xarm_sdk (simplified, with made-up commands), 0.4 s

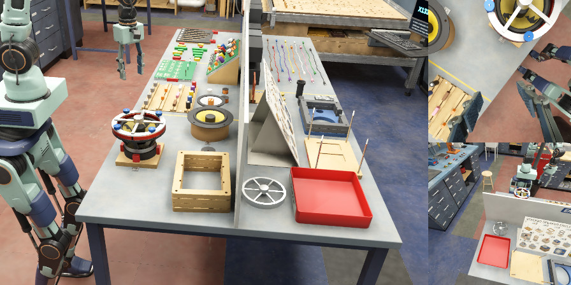R 357 180 254, 0 1 -100, -64 -77 -1, 70. Base. Camera 739 -1229 831, -3 85 -53, 100 6 4
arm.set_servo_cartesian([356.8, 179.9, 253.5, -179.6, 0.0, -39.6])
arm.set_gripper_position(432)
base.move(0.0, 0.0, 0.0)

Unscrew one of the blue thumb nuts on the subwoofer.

arm.set_servo_cartesian([353.5, 74.4, 253.6, -180.0, 0.1, -85.6])
arm.set_gripper_position(248)
base.move(-0.2, 0.2, 0.0)
